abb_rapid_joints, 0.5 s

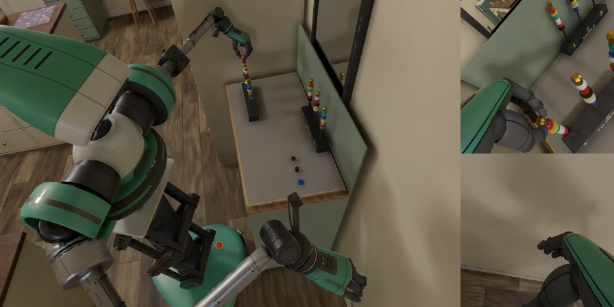R joints 70 41 -57 95 -131 83 -136, 578 -172 1158, 0 0 -100, 100 0 0, 96, tips 15 -12 123, 21 106 124, 4 106 125, -13 107 122, -28 104 102. L joints -27 66 68 40 83 -82 -71, 169 804 1042, 0 -1 -100, -100 -2 0, 10, tips 14 -35 124, 24 -60 126, 6 -59 125, -10 -43 56, -22 -42 51. Torso joints 392. Base. Camera 505 -377 1865, -25 57 -78, 96 22 -14
T_ROB_R: MoveAbsJ [70.3,41.4,-57.0,95.3,-130.6,83.3,-136.2], vmax, fine, tool0;
T_ROB_R: g_MoveTo 96.0;
T_ROB_R: Set_thumb [15.0,-12.0,123.1];
T_ROB_R: Set_index [21.1,105.6,124.2];
T_ROB_R: Set_middle [3.9,106.3,125.3];
T_ROB_R: Set_ring [-12.5,106.7,121.6];
T_ROB_R: Set_little [-28.2,104.4,102.2];
T_ROB_L: MoveAbsJ [-27.5,66.0,67.8,39.7,82.8,-82.3,-70.5], vmax, fine, tool0;
T_ROB_L: g_MoveTo 9.8;
T_ROB_L: Set_thumb [14.5,-34.5,124.1];
T_ROB_L: Set_index [24.2,-59.6,125.5];
T_ROB_L: Set_middle [6.0,-59.2,124.8];
T_ROB_L: Set_ring [-9.6,-42.8,56.2];
T_ROB_L: Set_little [-21.8,-41.7,51.1];
Set_torso [392.1];
Set_base [0.0,0.0,0.0];

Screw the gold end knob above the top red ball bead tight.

T_ROB_R: MoveAbsJ [70.1,41.4,-57.1,95.2,-130.6,83.2,-136.2], vmax, fine, tool0;
T_ROB_L: MoveAbsJ [-38.4,49.0,70.9,77.3,54.6,-66.2,-0.8], vmax, fine, tool0;
T_ROB_L: g_MoveTo 16.5;
T_ROB_L: Set_thumb [15.1,-32.2,124.2];
T_ROB_L: Set_index [24.1,-63.1,125.5];
T_ROB_L: Set_middle [6.0,-63.2,124.8];
T_ROB_L: Set_ring [-9.7,-42.2,56.4];
T_ROB_L: Set_little [-21.3,-41.3,51.5];
Set_torso [393.2];
